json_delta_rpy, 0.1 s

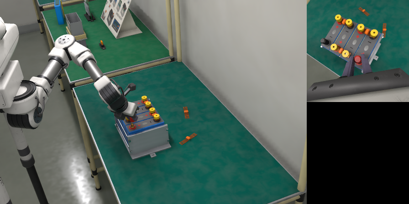R 620 118 176, 27 45 -85, 86 -52 -1, 21. Base. Camera 740 -1215 1160, -2 82 -57, 100 -4 -8

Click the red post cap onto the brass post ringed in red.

{"arm": {"position": {"x": -1.5, "y": -0.2, "z": -1.3}, "grip": 0.00}}
